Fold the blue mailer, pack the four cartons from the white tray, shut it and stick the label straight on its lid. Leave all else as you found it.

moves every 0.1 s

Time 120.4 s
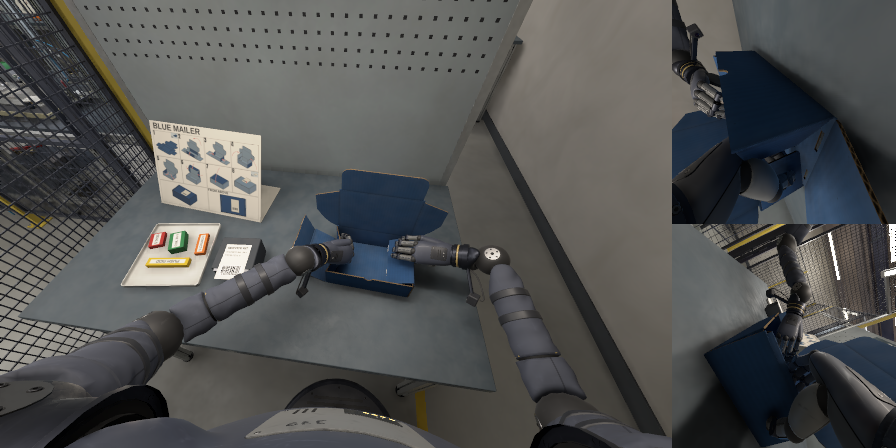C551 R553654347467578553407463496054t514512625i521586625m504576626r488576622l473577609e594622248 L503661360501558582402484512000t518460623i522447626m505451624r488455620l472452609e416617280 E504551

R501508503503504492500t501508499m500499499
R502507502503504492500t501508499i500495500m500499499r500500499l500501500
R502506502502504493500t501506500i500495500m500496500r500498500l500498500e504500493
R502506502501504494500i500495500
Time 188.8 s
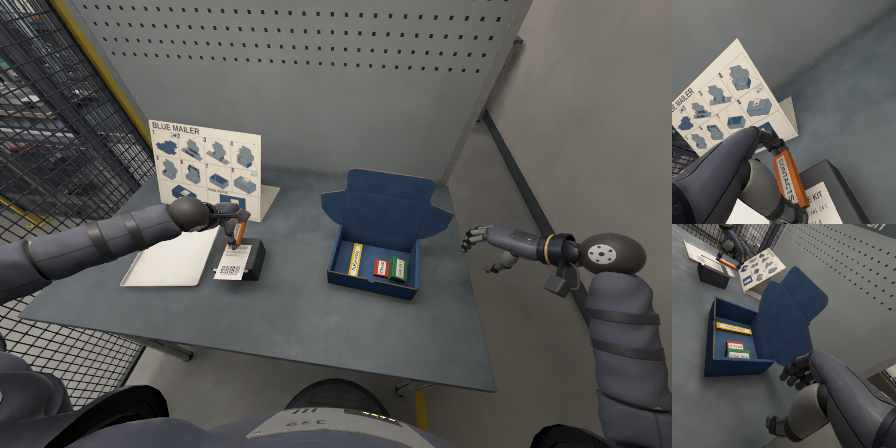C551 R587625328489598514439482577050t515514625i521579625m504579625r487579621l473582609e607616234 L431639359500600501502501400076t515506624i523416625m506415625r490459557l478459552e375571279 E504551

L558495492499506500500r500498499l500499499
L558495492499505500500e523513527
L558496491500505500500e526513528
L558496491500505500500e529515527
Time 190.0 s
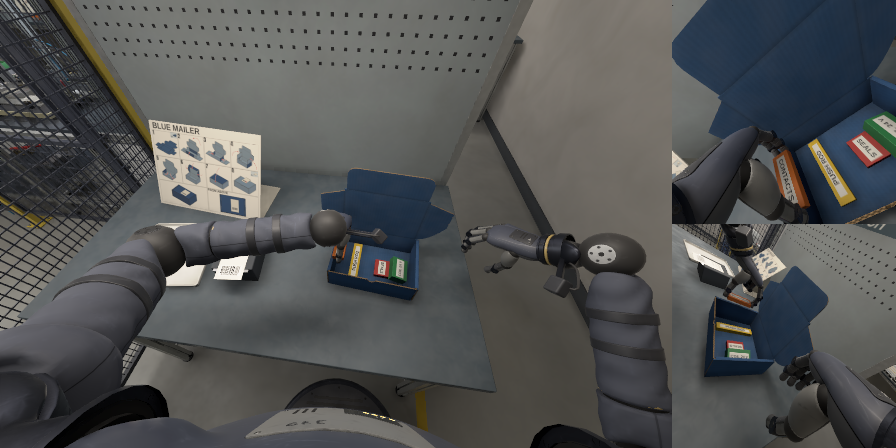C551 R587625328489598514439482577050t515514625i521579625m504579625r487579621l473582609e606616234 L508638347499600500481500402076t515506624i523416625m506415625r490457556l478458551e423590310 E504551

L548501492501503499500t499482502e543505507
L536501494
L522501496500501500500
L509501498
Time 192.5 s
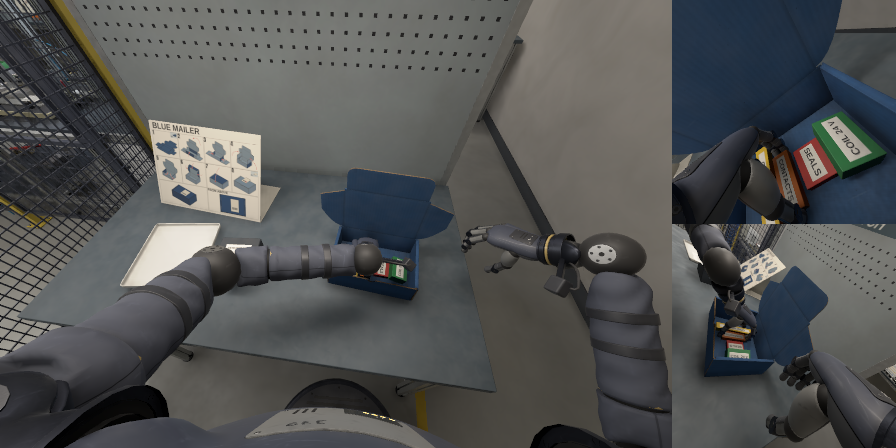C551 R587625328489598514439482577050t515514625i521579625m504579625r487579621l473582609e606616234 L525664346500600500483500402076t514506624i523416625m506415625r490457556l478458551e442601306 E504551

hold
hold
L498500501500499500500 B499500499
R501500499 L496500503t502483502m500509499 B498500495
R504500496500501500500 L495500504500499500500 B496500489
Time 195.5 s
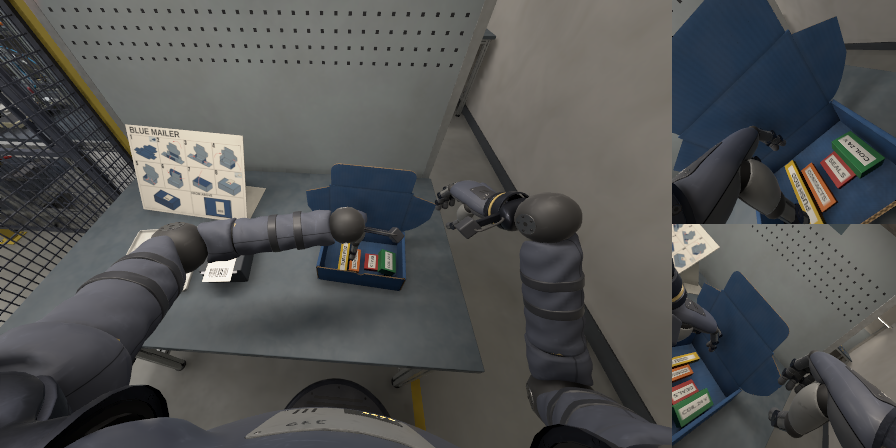C551 R564603345498596528478473594034t515522625i521572626m504571625r488573621l473575609e593620257 L514637351499600502473502404095t515508624i524399625m507399625r490460562l478460557e429590311 E504551

R474476518504514500500 L483489496502528502500r500500502
R474476518504513499500 L482497495502530502500r500500502l500500502
R474477518504513499500 L482499495502530502500t500499500r500500502
R474478518504513500500 L483499495502530501500r500500502l501500501
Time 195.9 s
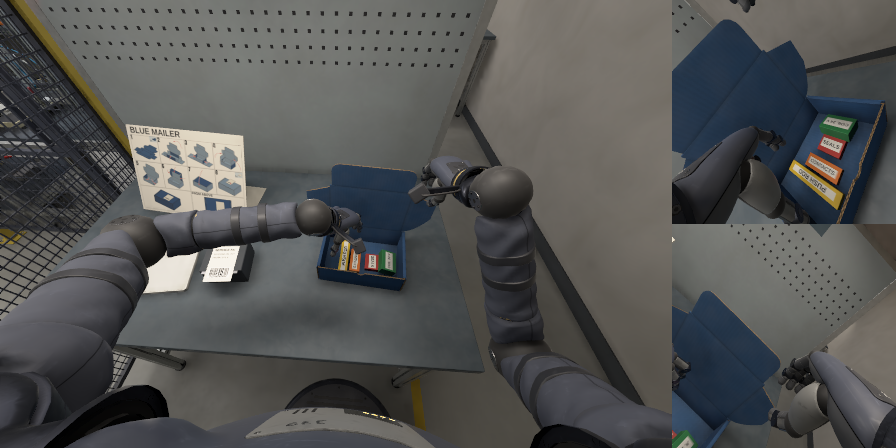C551 R552592354505594533498467594035t515522625i521572626m504572625r488573621l473575609e582618273 L506635349497600507433503426094t515507624i524399626m507399625r490460565l478460559e414583310 E504551

R474478518504513500500e481484534 L483499495501530501500l501501501
R472481519503511500500e492477534 L483499495501530502500
R470485519502508500500e496474532 L483499496502530502500
R468490518502505500500e496475529 L483499496502530501500
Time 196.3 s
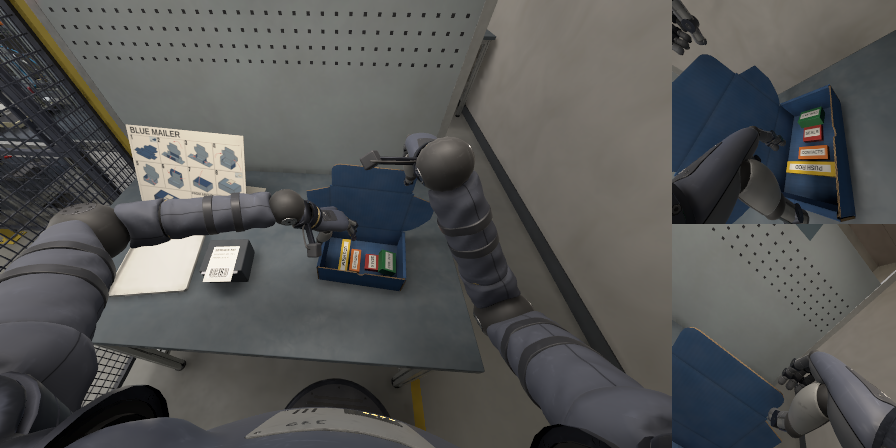C551 R540585362510593536512463592035t515522625i521572626m504572625r488573621l473575609e577609288 L499635347498599511407502464093t515507624i524399626m507399625r490460566l479461560e403574308 E504551

R466495518501503500500e495476525 L482499496502529501500
R468498516e496477522 L482500496502529502500
R472499514e496480518 L482501496502530502500
R478500512e492488512 L486509496501524502500
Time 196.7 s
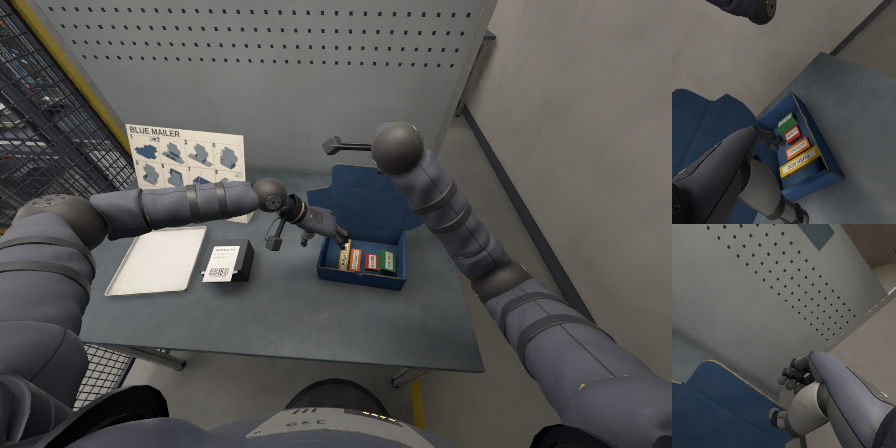C551 R526583369511593536514463592035t515522625i521572626m504572625r488573621l473575609e574598298 L491635345502599514400501507093t515507624i524399626m507399625r490460566l479461560e399568307 E504551

R483500509e489495506 L493518498500513501500
R490500505e492498503 L498518499500506500500
L500508499500502500500
R500500500
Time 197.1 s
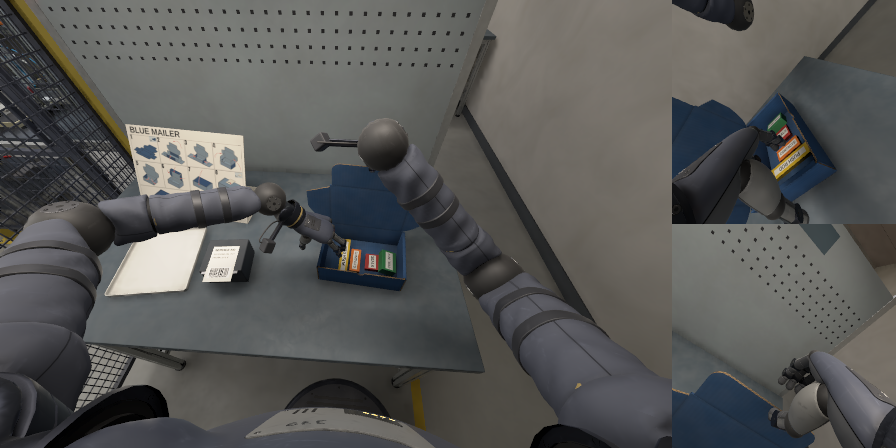C551 R523584371511593536514463592035t515522625i521572626m504572625r488573621l473575609e571596300 L490641344502599514401500515093t515507624i524399626m507399625r490460566l479461560e399572306 E504551

R500500499
L500500500
hold
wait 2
R501499499
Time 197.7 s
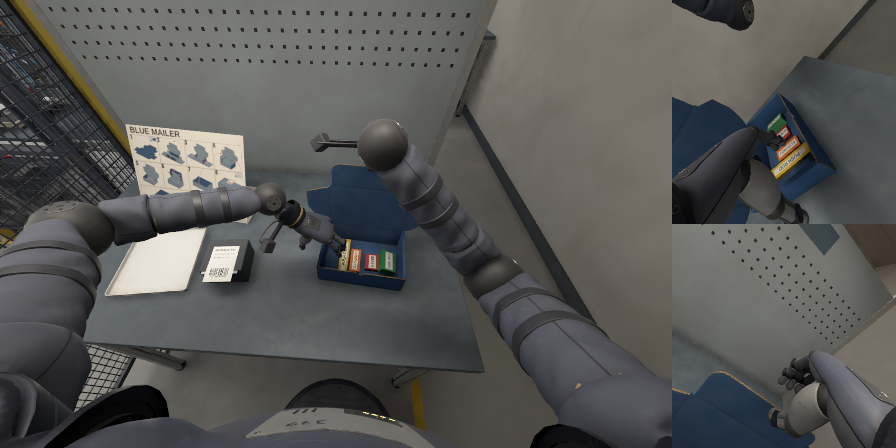C551 R522584371511593536514463592035t515522625i521572626m504572625r488573621l473575609e571597300 L490641344502599514401500515093t515507624i524399626m507399625r490460566l479461560e399572307 E504551

hold
hold
hold
Le500508497
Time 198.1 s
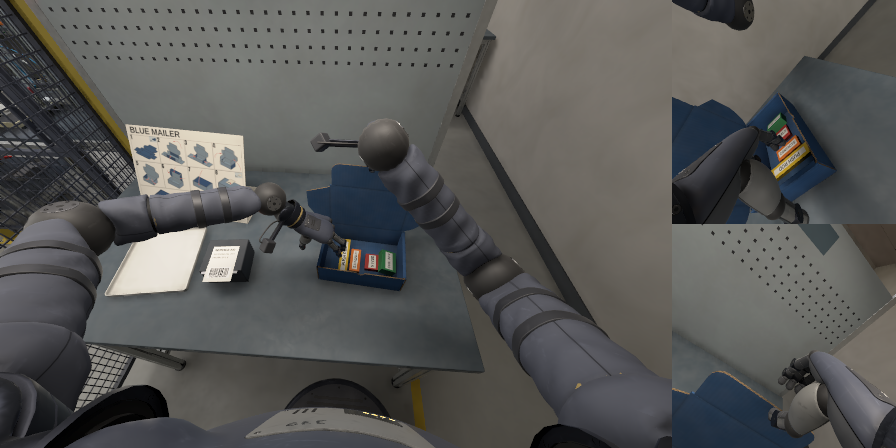C551 R523584371511593536514463592035t515522625i521572626m504572625r488573621l473575609e571597300 L490641344502599514401500515093t515507624i524399626m507399625r490460566l479461560e399572307 E504551

Le500518493
L500500500e500522491
Le502525490
Le503526489
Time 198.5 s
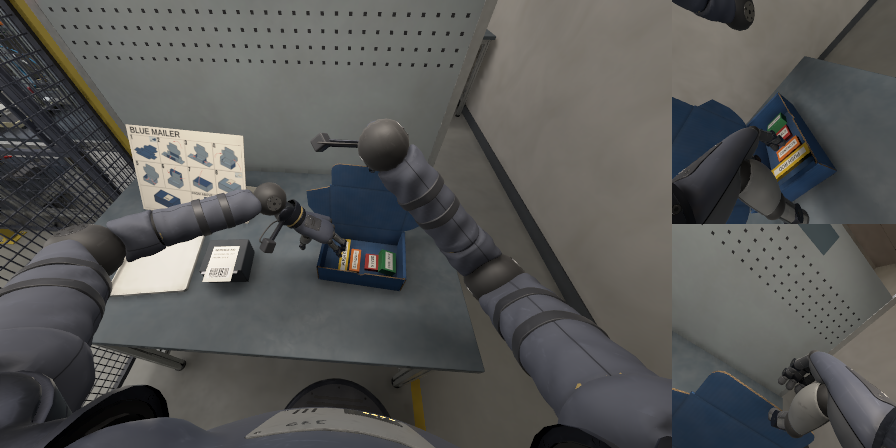C551 R523584371511593536514463592035t515522625i521572626m504572625r488573621l473575609e571597300 L490641344502599514401500515093t515507624i524399626m507399625r490460566l479461560e400581303 E504551

Le504526488
Le507526488
Le508526488
Le510526488
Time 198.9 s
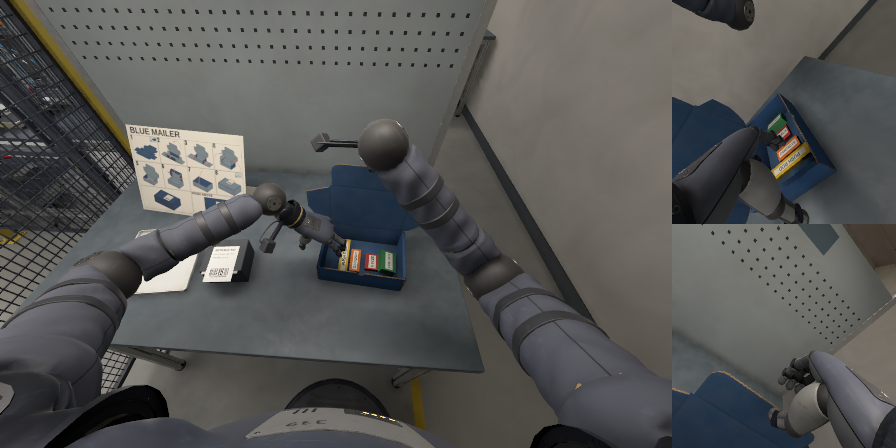C551 R523584371511593536514463592035t515522625i521572626m504572625r488573621l473575609e571596300 L490641344502599514401500515093t515507624i524399626m507399625r490460566l479461560e402592298 E504551

Le512526488
Le514525487
Le512519490
hold
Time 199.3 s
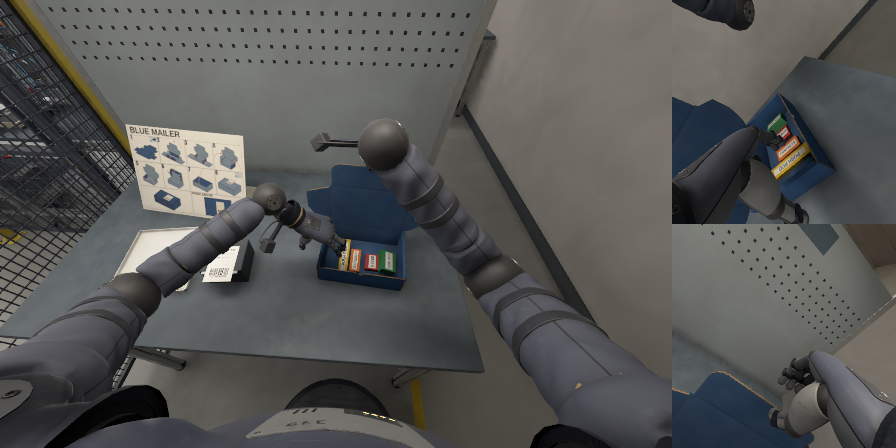C551 R523584371511593536514463592035t515522625i521572626m504572625r488573621l473575609e571596300 L490641344502599514401500515093t515507624i524399626m507399625r490460566l479461560e408603292 E504551

hold
R500502500 L500501500t500499500
R500510500 L500511500t500490500i500509500m500509500
R500519500 L500522500t500487500i500512500m500512500
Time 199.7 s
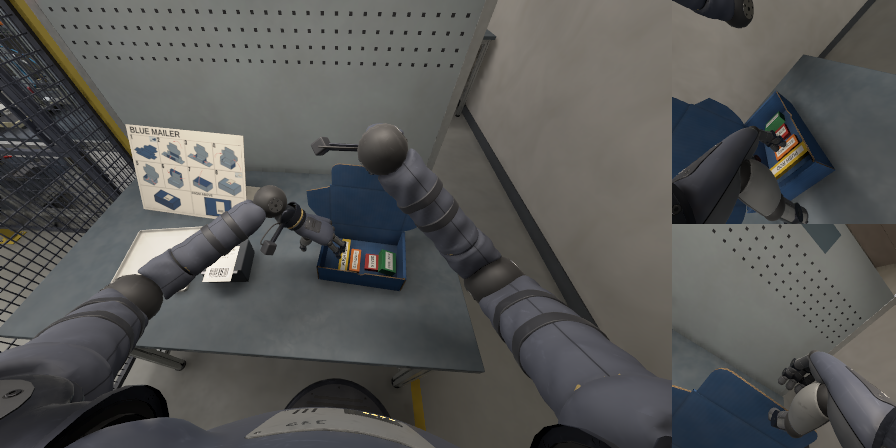C551 R523587371511593536514463592035t515522625i521572626m504572625r488573621l473575609e571598299 L490644344502599513401500515083t515501624i524405626m507404626r490460566l479461560e408604292 E504551

R500523501 L500525499t500488500i500510500m500511500
R500521501 L499523499t500488500i500510500m500512500
R500512500 L500513500t500487500i500511500m500512500
L500504500t500487500i500510500m500512500
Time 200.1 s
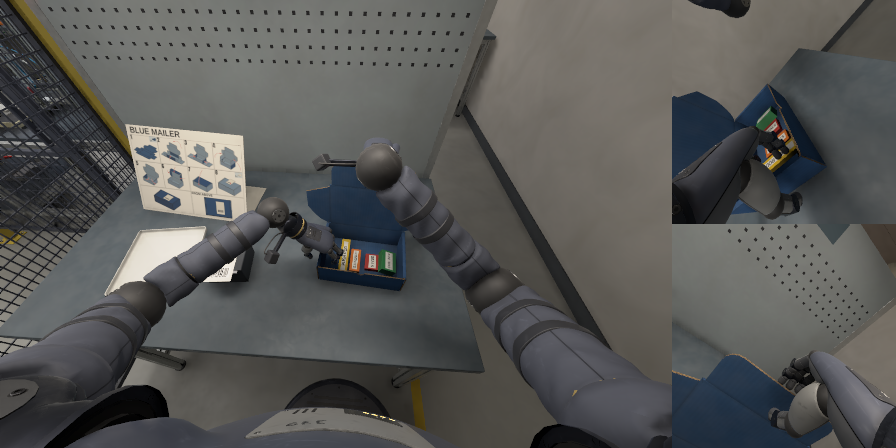C551 R522594371511593536514463592035t515522625i521572626m504572625r488573621l473575609e572602296 L490652344502599514401500515052t515486624i524419626m507419626r490460566l479461560e409606290 E504551

Lt500490500i500511500m500511500
Lt500499500i500501500m500502500
Lt501493499i500505499m500505499r500500498l500500498
Lt500501500m500501500r500501500l500500499
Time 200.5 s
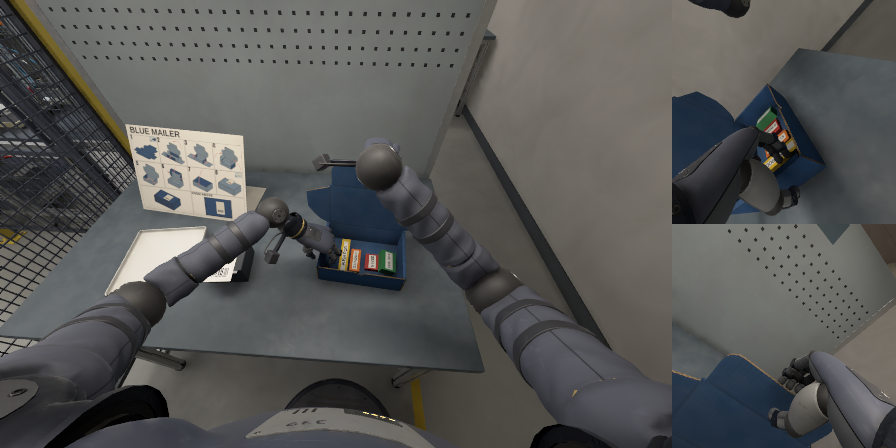C551 R522594371511593536514463592035t515522625i521572626m504572625r488573621l473575609e572602296 L490652344502599514401500515038t515478624i524425625m507426625r490460565l479461559e409606290 E504551

L501500499t500494499i500506499m500505499r500500499
Lt499501500i500502500m500501500r500500501l500500501
L501499500t500496499i500501500m500503499
Lt500502501i500499501m500499501
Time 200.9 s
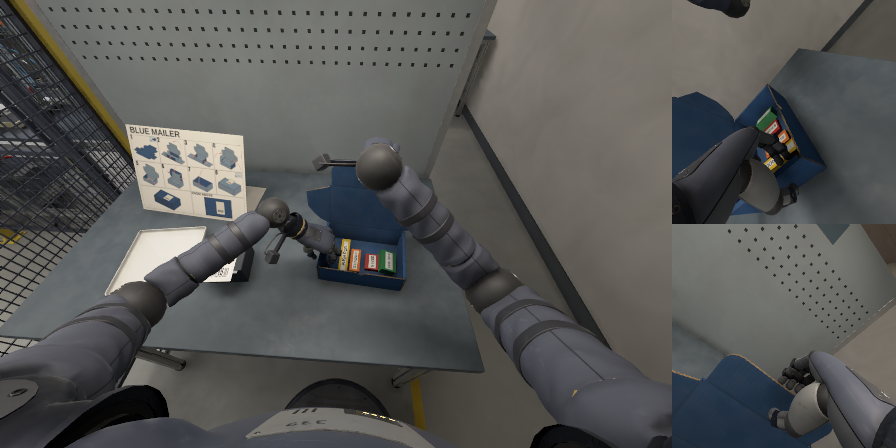C551 R522594371511593536514463592035t515522625i521572626m504572625r488573621l473575609e572602296 L490652344502599514401500515033t515476624i524429625m507429625r490460566l478461559e409606290 E504551

hold
hold
Rt500506500i500494500m500495500r500496500l499496500 Lt500495500i500506500m500506500
Lt500494500
Rt500506500i500494500m500495500r500496500l500496500 Lt500494500i500506500m500506500
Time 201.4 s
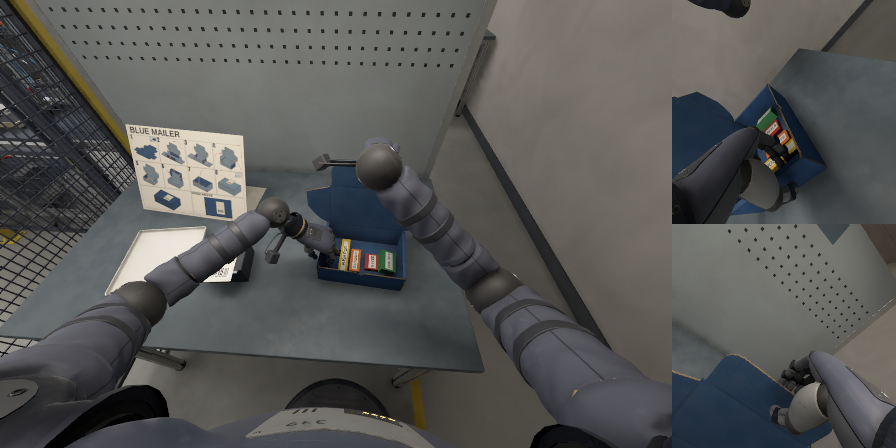C551 R522594371511593536514463592025t515527625i521567626m504568625r488569621l472571609e572602296 L490652344502599514401500515026t515474625i524433626m507433626r490460566l478461560e409606290 E504551

Rt500505500i500494500m500495500r500496500l500495500 Lt500495500i500506500m500506500
Rt499505500i500494500m500495500r500496500l500495500 Lt500495500i500506500m500506500
Rt499505500i500494500m500495500r500496500l500495500 Lt500495500i500506500m500506500
Rt500505500i500494500m500495500r500496500l500495500 Lt500495500i500506500m500506500
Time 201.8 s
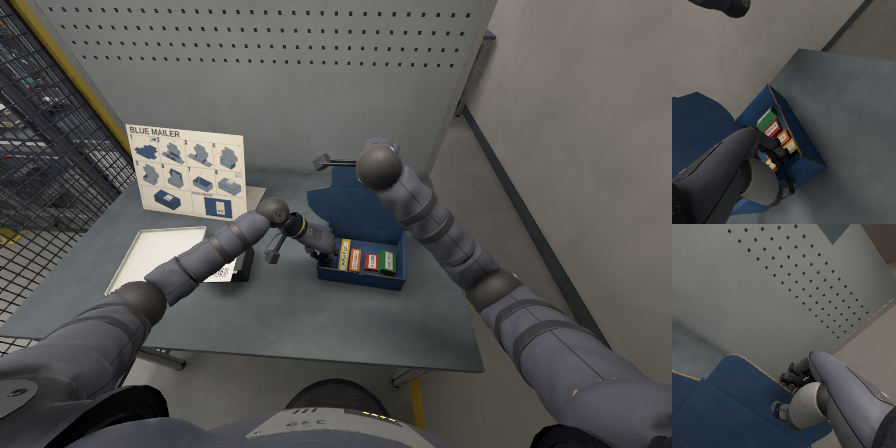C551 R522594371511593536514463592014t515533625i521560626m504562625r488565621l472565609e572602296 L490652344502599514401500515014t515468625i524440626m507440626r490460566l478461560e409606290 E504551

Rt500505500i500494500m500495500r500496500l500494500 Lt500495500i500506500m500506500
Rt500505500i500494500m500495500r500496500l500494500 Lt500500499i500507499m500506499
Rt500505500i500493500m500495500r500496500l500494500 Lt500500499i500507499m500506499
Rt500506499m500495500r500496500l500494500 Lt500492498i499503499m499503498
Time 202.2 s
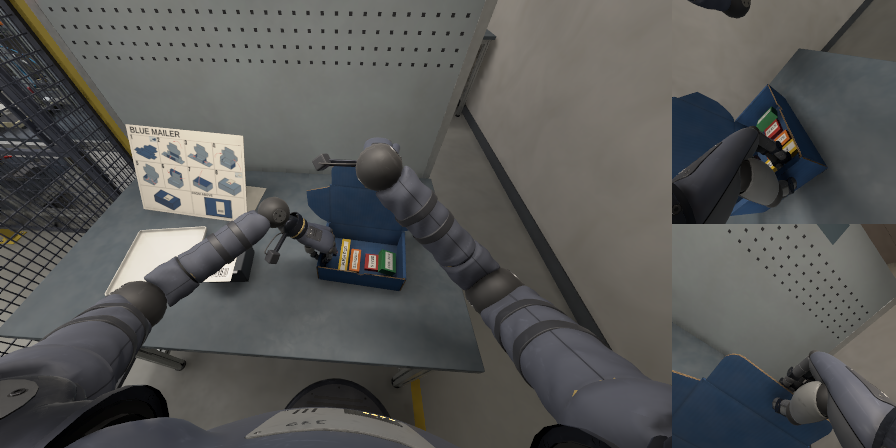C551 R522594371511593536514463592003t515537625i521554627m504556625r488560621l472559610e572602296 L490652344502599514401500515008t515468624i524446626m507446626r490460566l478461560e409606290 E504551

Rt500501499i500497499m500495500r500496500l500499500 Lt502481495i498506498m499506497r500499498l501500498
Rt500505499i500495499m500499500r500494500l500499500 Lt503472490i497509496m499509495r500500497
Rt501515496i499491497m500499499r500489500l501498499 Lt503472489i497511495m499511494l501500497
Rt502524491i499488495m501497497 Li497513494m499513493r500500497l501500497
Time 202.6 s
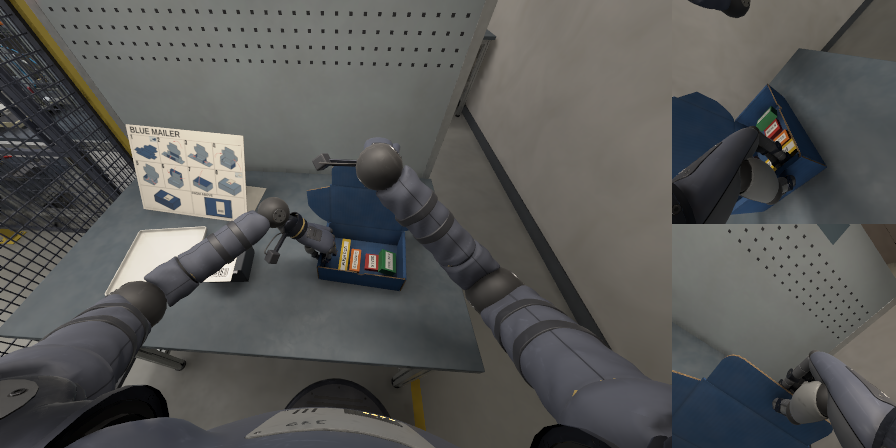C551 R523594371511593536514463592001t515537625i521552626m504553625r487553622l472557609e572602296 L490652344502599514401500515004t515465624i523446626m506445625r490460563l479461557e409606290 E504551

Rt504530487i498484493m501495497r501497499 Lr500500497
R500501497509500499500r501494497 Lr500500497l500500498
R500503490524501497500 Lr500500497l500500498
R499505484534501495500r501495497e524521471
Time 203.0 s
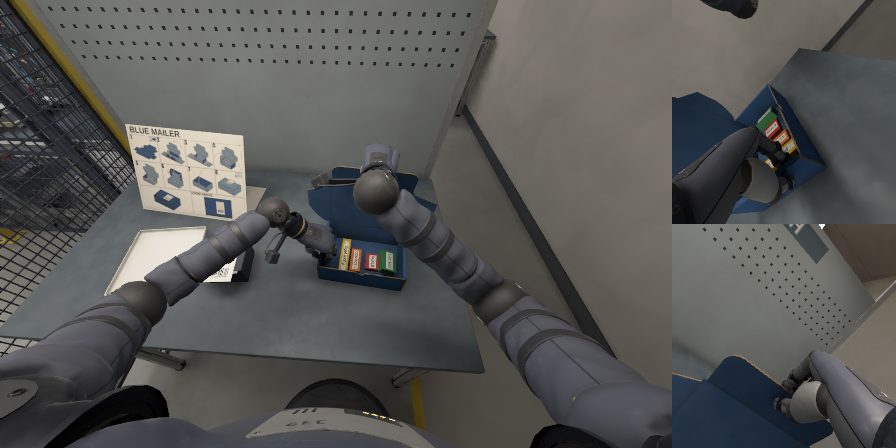C551 R522594369514582556513443581000t514538625i517551625m505552624r486552623l472558609e576605291 L490652344502599514401500515004t515465624i523446625m507446625r490460560l479461554e410606290 E504551

R499508482538501494500r502494497e525520468 Lr500499497l500499498
R499511483537500495500m500497498e520518469
R498514485534500495500e514515474
R497518486530500495500r501495498l500497499e507512480 Li498512495r499499499l500499499
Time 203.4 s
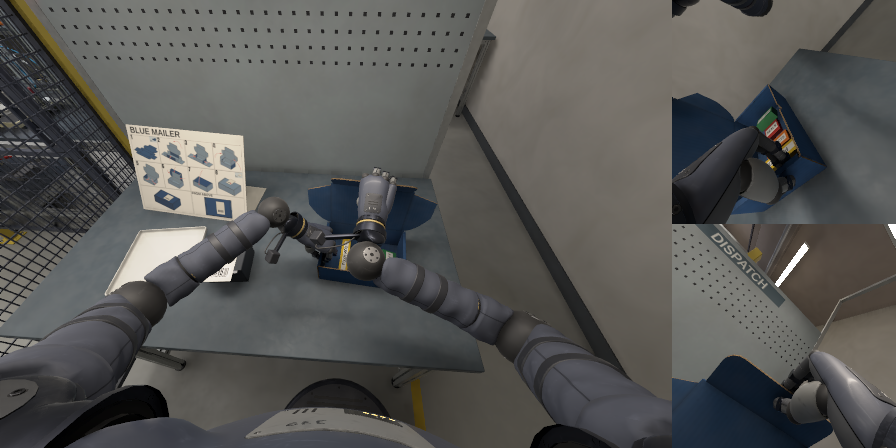C551 R521597363519543588506410542000t514538625i517551625m504553624r488553622l472558610e584613279 L490652345502599514401500515004t515465624i523446625m507446625r490459557l479460552e410606290 E504551

R497521485526500496500e503510484
R498523485521500497500e499508488
R499524486515500498500e497506491 Lr500499499l500499499
R499525489511500499500t504526488i503484493m500495498r501494497 L500500500
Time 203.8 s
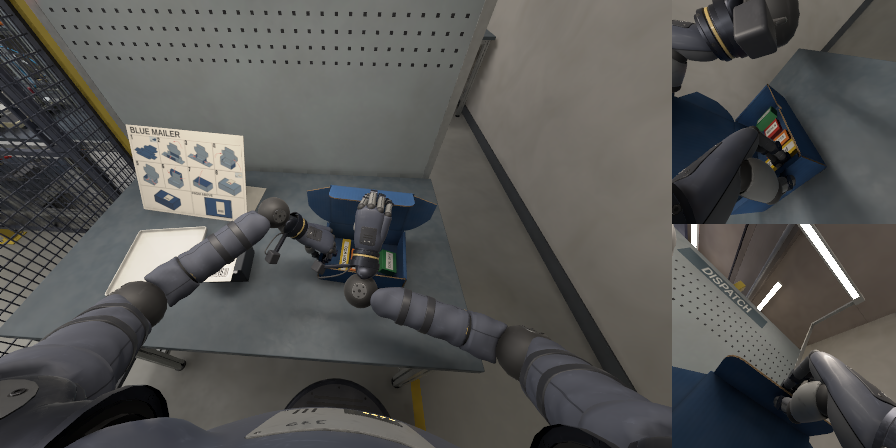C551 R520605357520516597502401516000t514540624i517552626m504553624r488553622l472555609e585616274 L490652345502599514401500515004t515464624i523446625m507445625r490458556l478459551e410606290 E504551

R499525493509500499500
R500524497506500499500
R501521501503500500500
R501517503501500501500
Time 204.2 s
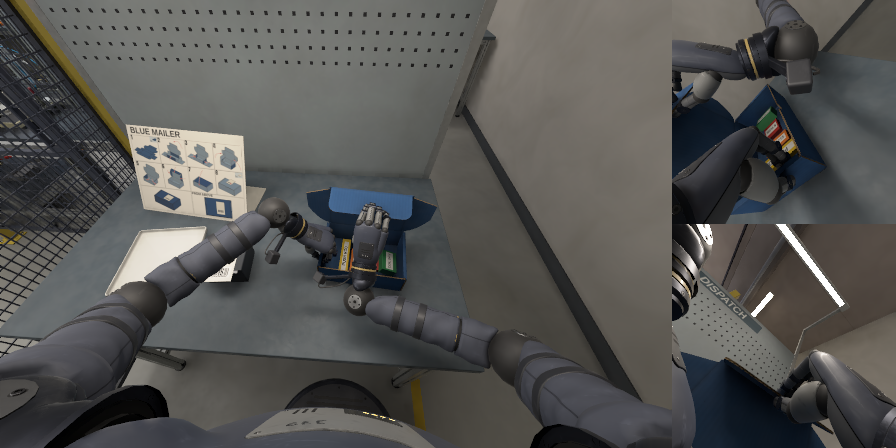C551 R520612356520506598501400506000t515539625i516553626m504554624r488552622l472555609e582618272 L490652345502599514401500515004t515464624i523446625m507445625r490458556l478458551e410606290 E504551

Ri503482493r500497498l501500500
R501508502498500500500
hold
Rt502525489i501482493
hold
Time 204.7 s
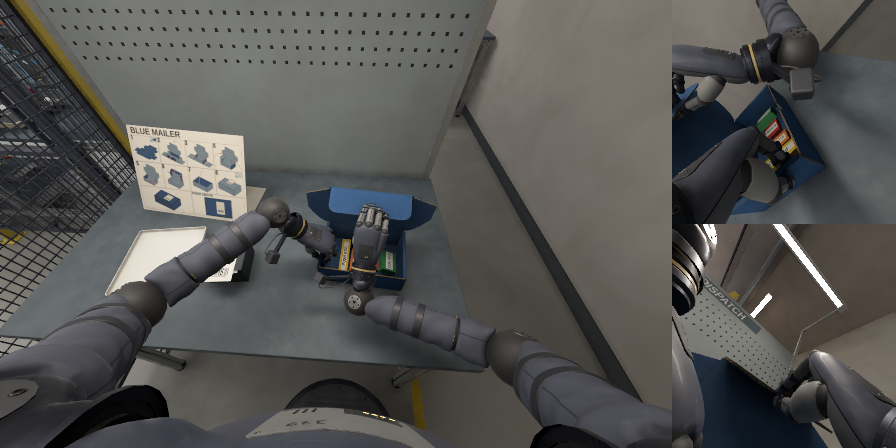C551 R520613356520504598501400504000t516540624i519554627m504555625r487553621l473555609e581618273 L490652345502599514401500515004t515465624i523446625m507446625r490458556l478458551e409606290 E504551

R499504499495500501500t501513496i501490497m500497499r500498499 Lt502486496i499506498m499507497
R499499496493500501500t501500500i501500500m500499500r500499500 Lt500501500i500501500m500501500
R499493494489500502500t500499500i500501500m500502500r500501500l500502500 Lt500501500i500498500m500499500
R499487495485500503500t500498500i499506501m500503500r500503500l500503500 Lt500502500i500497500m500497500
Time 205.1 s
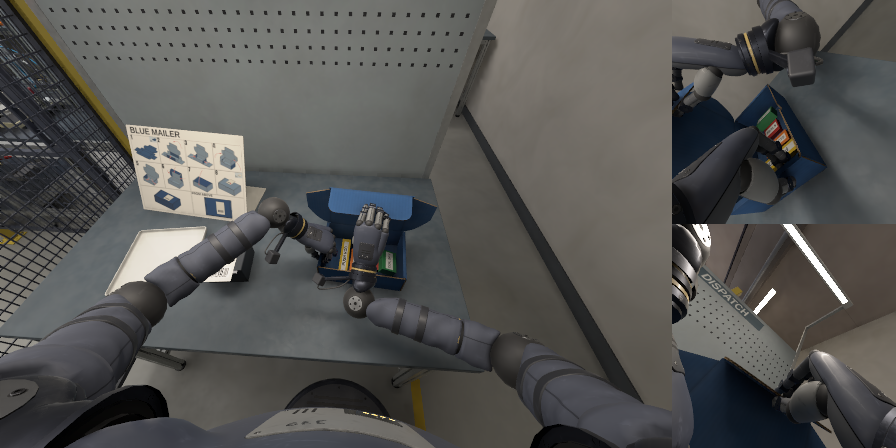C551 R520612354520513597502401513002t516538625i519555627m504555625r487553622l473556609e583619271 L490652344502599514401500515008t515467625i524445626m507445626r490458556l478458551e409606290 E504551

R498484490483500503500t500497500i499507501m500504500r500504500l500505500 L499499500t500503499i500496499m500496499
R497483481481499503500t500493499i499511499m500508500r500508500l500507500e506502492 L500497500t500507499i500490500m500490499r500501502l500501501
R504486478478498504500t499485499i501517498m500512500r500516500l500511501e510500491 L500488500t500514500i500485500m500483500r500503503l500500503
R516490482476497506500t499484499i502519496m500517500l499515501e518497490 L500475500i500486500r500501506l500501503
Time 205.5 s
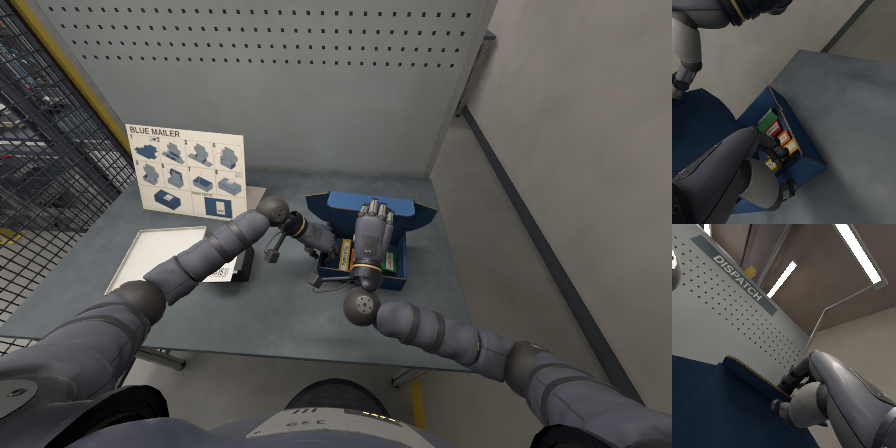C551 R520606347517542589507409541018t516531624i518564627m504564625r487563622l473564609e587619267 L490650344502599514401500515024t515473624i524435626m507434625r490459558l478459552e409606290 E504551

R530495490475494508500i502512498m500512500r501510500l500511501e531489490 L496468502497495498500i500491500m499491500r500501504l501502506
R542502498475492510500i502504500m500508500r500506500l500508500e546479489 L490468505493487494500t500502500r500500503
R548505502475491511500i501499501e556467489 L485474506489481490500r500500502l500500503
R549506503474491512500i501498501m500499501r500502500e558457487 L482483507487477488500r500500502l500500502
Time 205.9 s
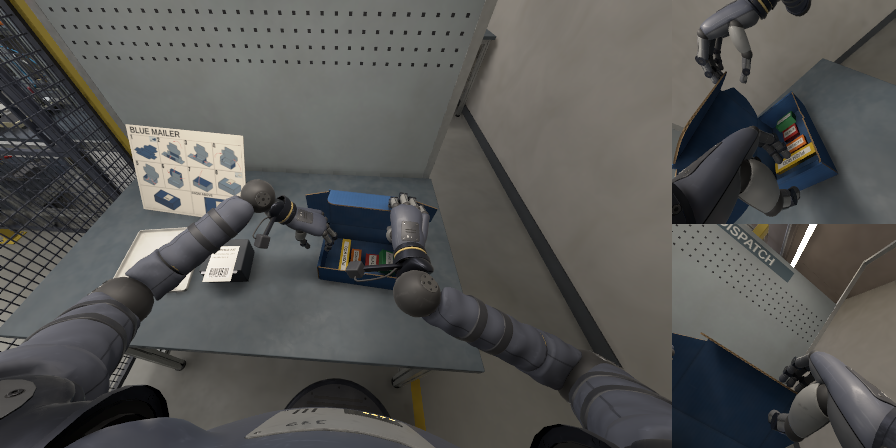C551 R536607344500573568511432573042t515519624i521576625m504577625r487575622l473576610e606610262 L486636346509599505400509497041t515481624i524426626m506425625r490460563l478461558e404603289 E504551

R548507504474491512500m500498500e556449485 L481489507487475488500r500500502
R547508504475491511500m500497500e551444483 L480491507487475488500r500500502
R546509504475492512500m500496500 L481491508487476488500r500500502l501500501
R546511507476494514500 L482490510487477488500
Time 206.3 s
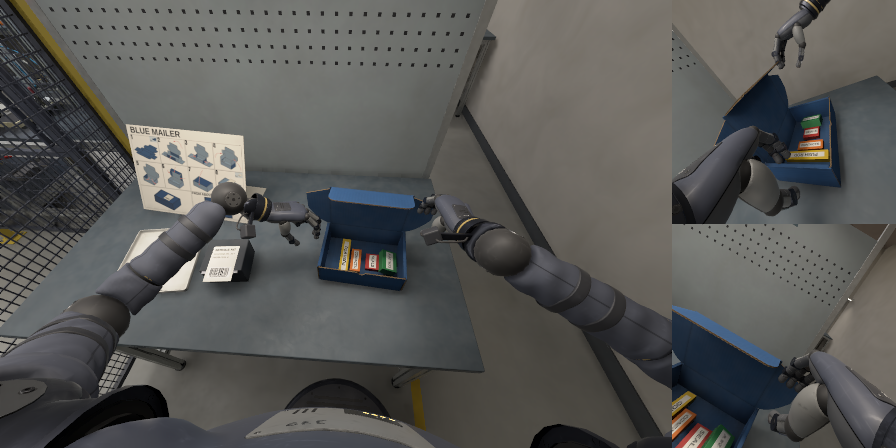C551 R556611345479592534508467594041t515519624i521575626m504575625r488575622l473577610e628587255 L478631348529596492412523457040t515481624i524426626m506425625r490460565l478461559e397604281 E504551

R542509512481496518500 L482490512487477488500
R535509518488501523500 L482490514487476488500
R528510522494507526500m500501500 L483489515486475487500
R521513523497511527500 L483489517486475487500
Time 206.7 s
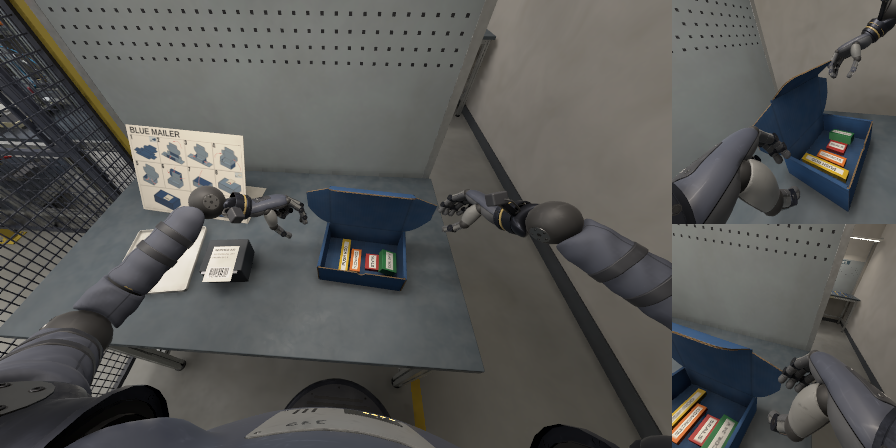C551 R571614351449585517516490598040t515519624i521575626m504574626r488575622l473577610e633577250 L471626354550586488440525424040t515481624i524426626m506425625r490460566l479461560e393604275 E504551

R517513523499512526500 L484489519487475488500
R513512521501512523500 L487489521487475488500
R510510516501510518500 L492490524487476488500
R505505508500505509500 L500493529487476488500
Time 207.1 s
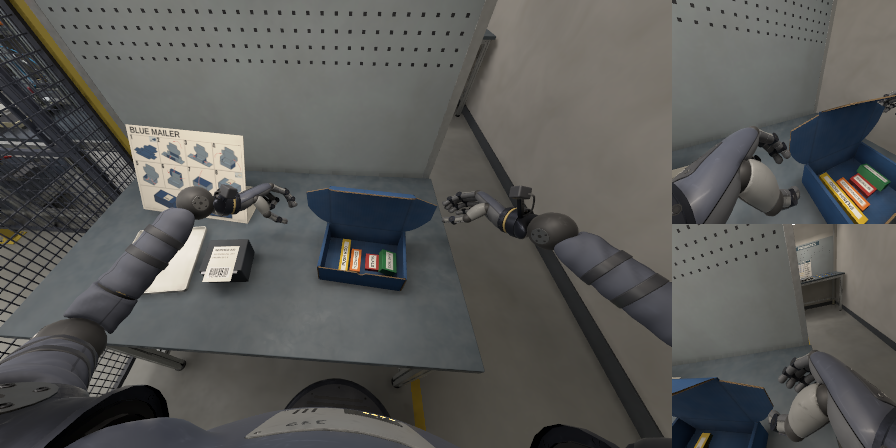C551 R576619361427563527534499594041t515519624i521574626m504575626r488575622l473577610e631582250 L466621364569572494477515404040t515481624i524426626m506425625r490460566l479461560e392605273 E504551

L507494532488478489500
L511497530490482491500
L511499523493488494500
L506499511497494497500
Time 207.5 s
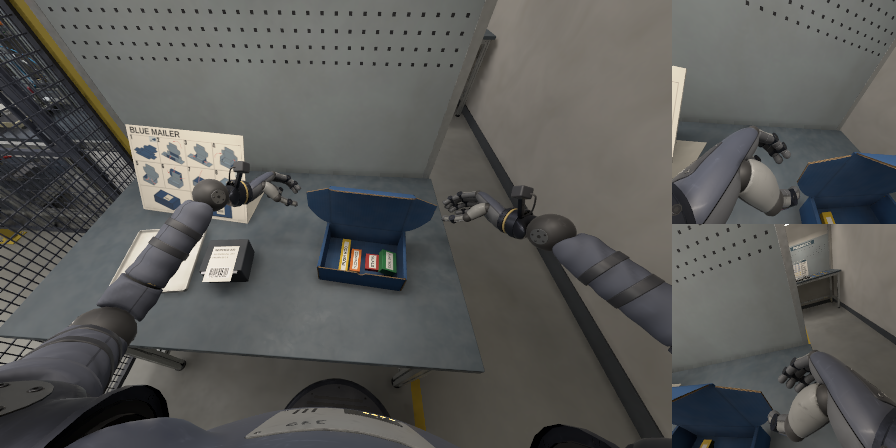C551 R576619361426561528535500594041t515519624i521574626m504575626r488575622l473577610e631583250 L470619377579562504504501400040t515481624i524426626m506425625r490460566l479461560e401608279 E504551

hold
hold
hold
hold
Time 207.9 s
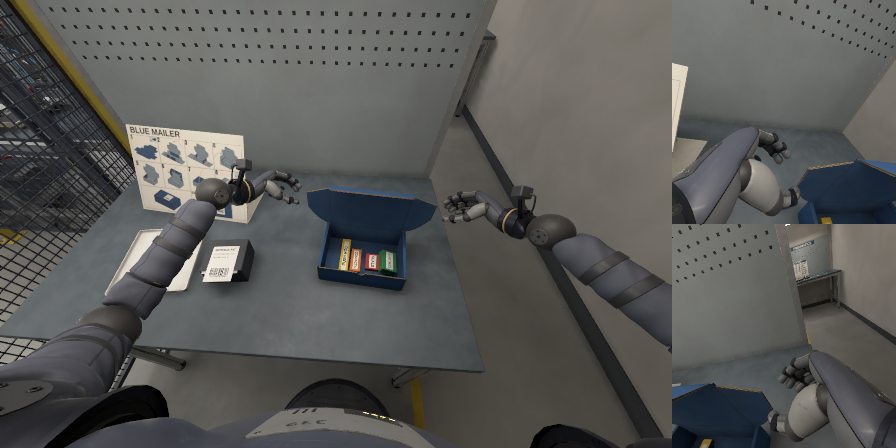C551 R577619361426561528535499594041t515519624i521574626m504575626r488575622l473577610e631583250 L471619377579561505506501400040t515481624i524426626m506425625r490460566l479461560e401609279 E504551

R493504503 L510503499
R484507506500499500500 L519506497
R479508506 L522508496
R477508504 L522508497
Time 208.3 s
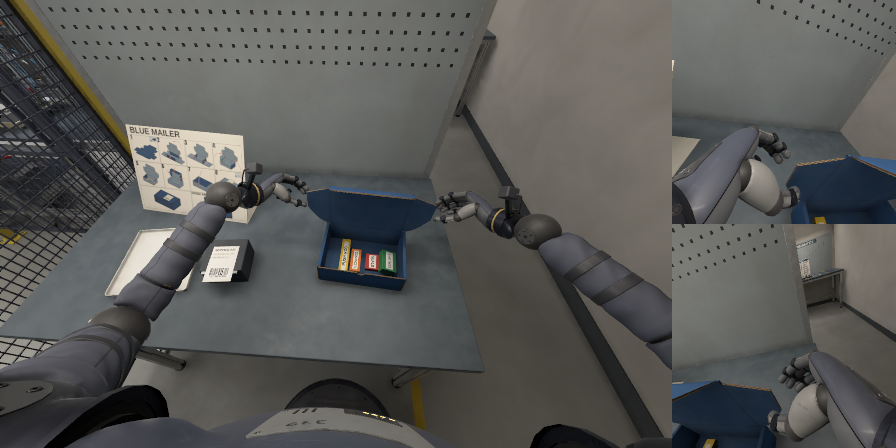C551 R571621363426561527534500594041t515519624i521574626m504575626r488575622l473577610e628587253 L477621376579561505506501400040t515481624i524426626m506425625r490460566l479461560e405611280 E504551

R477508503 L521508497
R480507502 L518507497
R488504501 L511504498
hold
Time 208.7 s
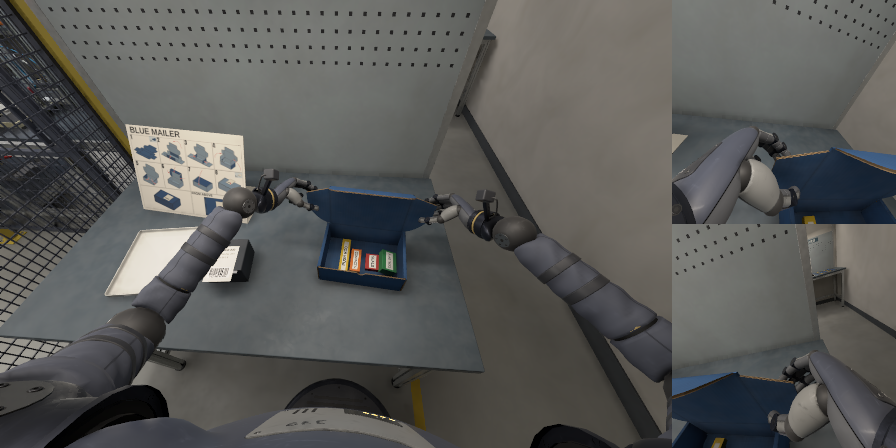C551 R562624364426561527534499594041t515519624i521574626m504575626r488575622l473577610e624593255 L485624375579561505506501400040t515481624i524426626m506425625r490460566l479461560e409613280 E504551

hold
hold
Rt500504501i500494500m500494500r500495500l500497500 Lt500495500i500506500m500505500
hold
Rt500504501i500494500m500494500r500495500l500497500 Lt500495500i500506500
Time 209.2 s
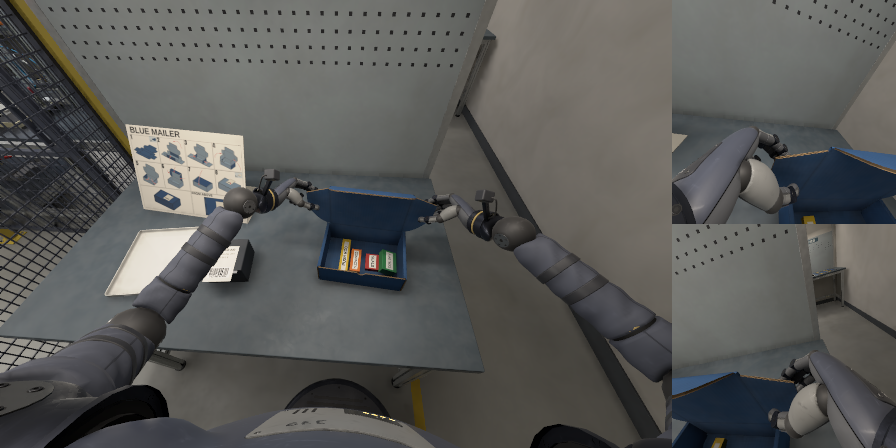C551 R562624364426561527534499594033t515522625i521569626m504570626r488571622l473574610e624593255 L485624375579561505506501400032t515476624i524431626m506430625r490460566l479461560e410613280 E504551

Rt500505500i500494500m500494500r500495500l500496500 Lt500496500i500506500m500505500
Rt500506500i500494500m500494500r500495500 Lt500496500i500506500m500505500
Rt500506500i500494500m500494500r500495500l500496500 Lt500496500i500506500m500505500
Rt500506500i500494500m500494500r500495500l500495500 Lt500495500i500506500m500505500
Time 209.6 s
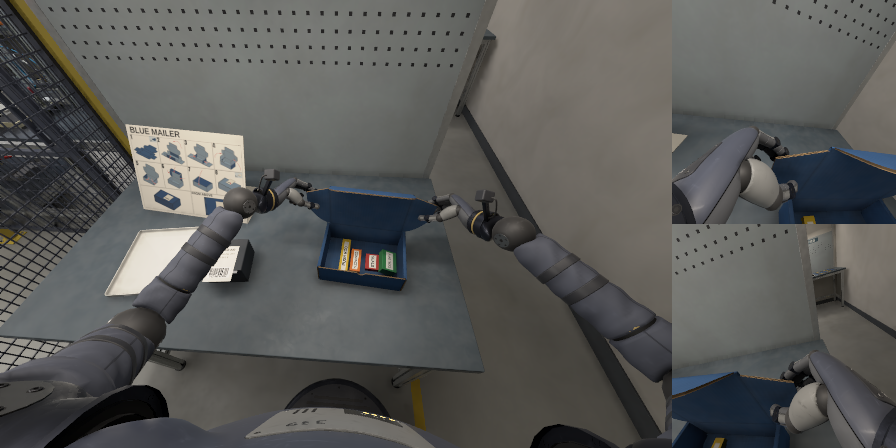C551 R562624364426561527534499594019t515528625i521562626m504563626r488565622l473570610e624593255 L485624375579561505506501400021t515472625i524438626m506435625r490460566l479461560e410613280 E504551

Rt500506500i500494500m500494500r500495500 Lt500495500i500506500m500505500
Rt500506500i500493500m500494500r500495500l500495500 Lt500495500i500506500m500505500
Rt500506500i500493500m500494500r500494500l500495500 Lt500495500i500506500m500505500
Rt500506499i500493499m500494499r500494500l500494500 Lt500495500i500506500m500505500
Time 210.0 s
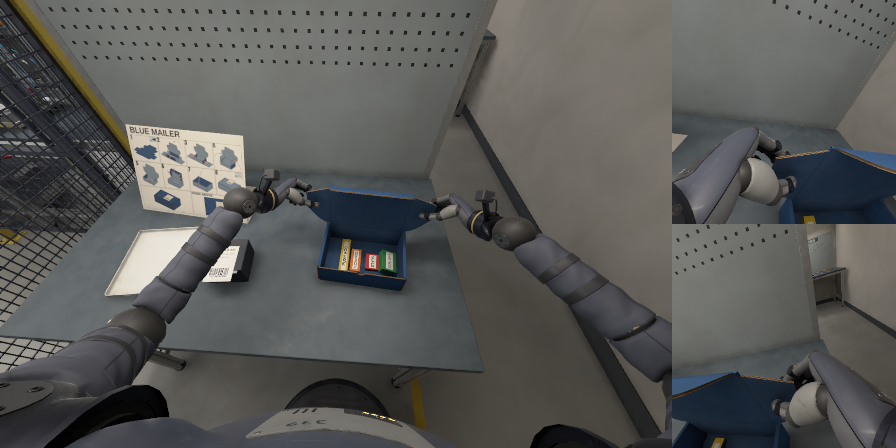C551 R563624364426562527534499594005t515535625i521555626m504555626r488559622l473564610e624593255 L485624375579561505506501400008t515466625i524445626m506441625r490460566l479461560e410613280 E504551

Rt500506499m500494499r500494500l500494500 Lt500495500i500506499m500505500
Rt500503499m500498499r500494500l500494500 Lt500495500m500505500
Rt501507498i499497499r500491500l500489500 Lt500495500i500502500m500505500
Rt501514495i499494498m500498498r500497499 Lt500498499m500500499
